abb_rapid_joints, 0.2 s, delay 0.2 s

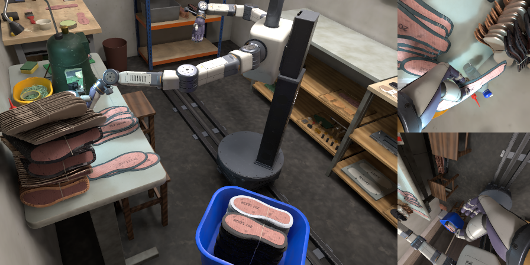R joints 82 48 -81 81 -43 79 -90, 535 -113 925, -41 91 1, 12 7 -99, 46, tips 15 16 125, 21 77 126, 4 78 126, -12 78 122, -27 81 109. L joints 80 62 -78 38 -130 41 33, 645 830 914, 70 71 4, 8 -13 99, 0, tips 16 -38 124, 23 -53 126, 5 -50 124, -13 -47 121, -28 -49 110. Torso joints 547. Base. Camera -294 1535 1706, 31 -69 -65, -89 -46 6
T_ROB_R: MoveAbsJ [81.9,47.7,-81.4,81.5,-42.7,79.2,-89.5], vmax, fine, tool0;
T_ROB_R: g_MoveTo 46.4;
T_ROB_R: Set_thumb [15.1,16.0,124.6];
T_ROB_R: Set_index [21.1,77.2,125.8];
T_ROB_R: Set_middle [3.5,77.7,125.7];
T_ROB_R: Set_ring [-12.4,78.2,121.5];
T_ROB_R: Set_little [-27.1,80.5,109.2];
T_ROB_L: MoveAbsJ [80.1,61.9,-78.1,37.5,-129.8,41.2,32.9], vmax, fine, tool0;
T_ROB_L: g_MoveTo 0.0;
T_ROB_L: Set_thumb [15.9,-37.7,124.3];
T_ROB_L: Set_index [22.6,-52.8,126.3];
T_ROB_L: Set_middle [4.8,-50.5,123.7];
T_ROB_L: Set_ring [-13.3,-47.0,121.4];
T_ROB_L: Set_little [-27.8,-48.9,109.6];
Set_torso [546.7];
Set_base [0.0,0.0,0.0];

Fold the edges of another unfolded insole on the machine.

T_ROB_R: Set_thumb [15.1,16.1,124.6];
T_ROB_R: Set_index [21.1,77.4,125.9];
T_ROB_R: Set_middle [3.6,77.9,125.8];
T_ROB_R: Set_ring [-12.4,78.3,121.5];
T_ROB_R: Set_little [-27.4,79.9,109.1];
T_ROB_L: MoveAbsJ [80.3,61.5,-78.5,38.2,-131.7,42.5,35.7], vmax, fine, tool0;
T_ROB_L: Set_thumb [15.8,-53.3,118.4];
T_ROB_L: Set_index [20.0,-42.6,122.3];
T_ROB_L: Set_middle [4.1,-48.4,122.3];
T_ROB_L: Set_ring [-12.0,-44.1,119.9];
T_ROB_L: Set_little [-27.7,-48.9,109.6];
Set_base [0.1,-0.1,0.0];
